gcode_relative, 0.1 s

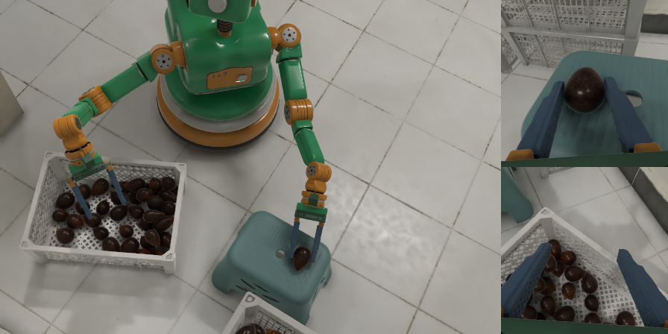R 442 -405 298, 68 18 -71, 26 -97 0, 80. L 668 73 229, 82 -39 -41, -43 -90 0, 47. Camera 1028 -263 1596, -42 17 -89, 25 97 7

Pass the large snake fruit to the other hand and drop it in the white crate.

T1 G91 G1 X-2.7 Y10.7 Z2.5 A-4.0 B0.2 C5.0 S70.0
T2 G91 G1 X-5.0 Y-2.8 Z14.7 A0.4 B-1.0 C-1.0 S44.8
